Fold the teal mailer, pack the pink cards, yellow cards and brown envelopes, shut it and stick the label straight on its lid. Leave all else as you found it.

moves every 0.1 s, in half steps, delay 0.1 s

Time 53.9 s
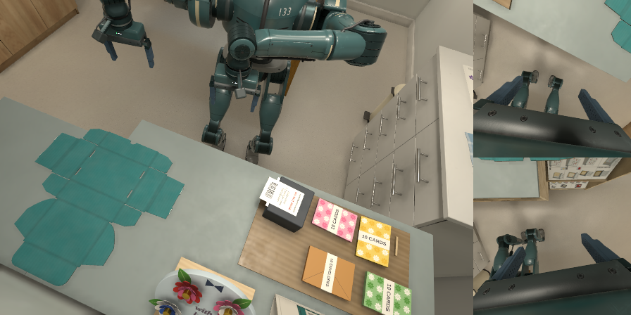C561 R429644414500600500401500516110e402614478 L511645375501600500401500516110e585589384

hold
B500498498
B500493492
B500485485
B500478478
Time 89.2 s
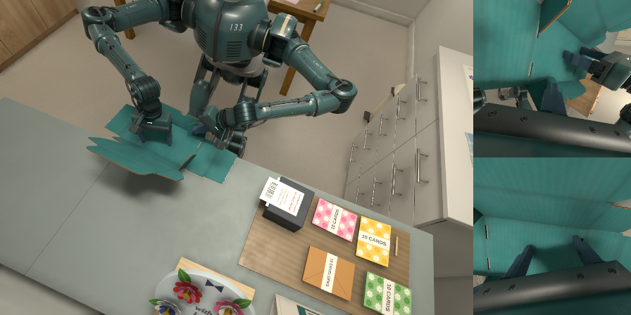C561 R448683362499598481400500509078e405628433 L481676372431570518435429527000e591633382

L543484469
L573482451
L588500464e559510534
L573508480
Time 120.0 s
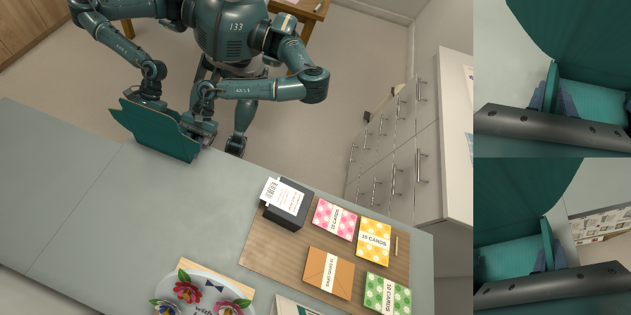C561 R436681369477577441407501537009e391627447 L479682352475577441407499537024e564619377

L504502493
L502502494
hold
hold
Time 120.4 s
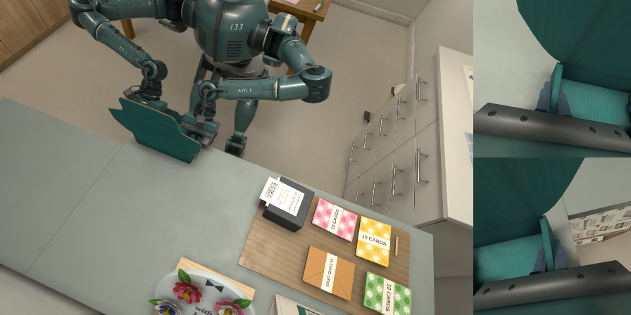C561 R436681369477577441407500537009e391627447 L481682351477577440407500537009e565619377

hold
hold
L495502496
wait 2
L495510496500500500506
L495518496
L497526497
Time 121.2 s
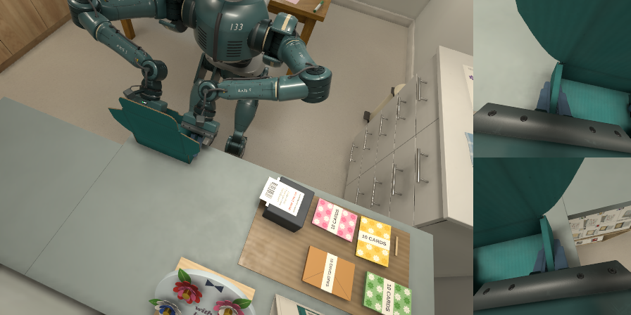C561 R436681369477577441407500537009e391627447 L481682351477577440407501537009e565619377

L497532497
L497536497
L497540497502500501506
L497542497
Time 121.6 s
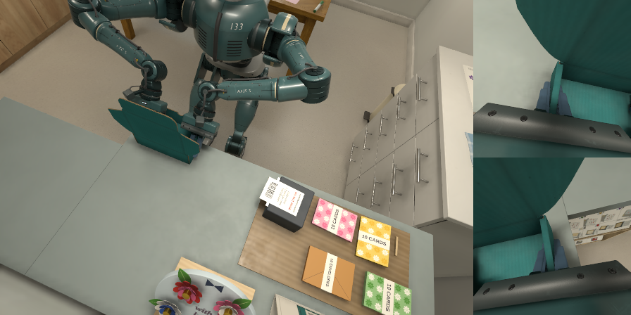C561 R436682369477578442407501537009e391627447 L480683351477576440407501537010e565620377

L497544497499500502500
hold
L497544497
hold
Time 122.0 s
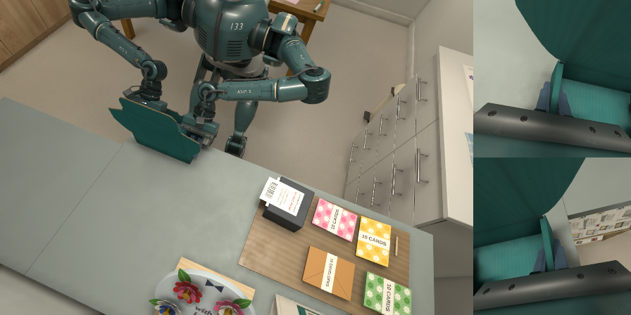C561 R436682369477578442407501537009e391627447 L480683351477577441407500537010e565620377

hold
hold
hold
R497524497497500503490 L499520498498500501516
R499510498e502494499 L500496500
